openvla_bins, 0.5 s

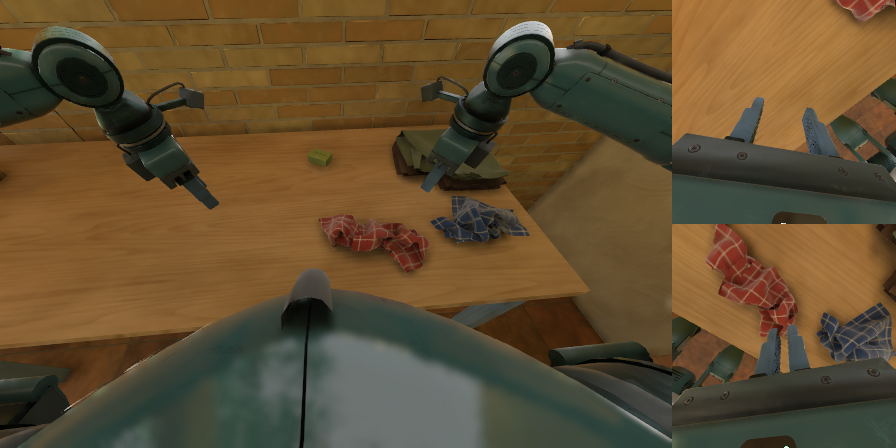R 184 -81 437, -13 52 84, 64 -61 47, 11. L -245 -58 416, 13 52 85, 65 60 -47, 50. Base. Head -5 52. Camera 493, 0 -62 -79

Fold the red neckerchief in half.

128 128 128 128 128 128 25 164 117 146 123 133 142 109 128 128 128 128 128
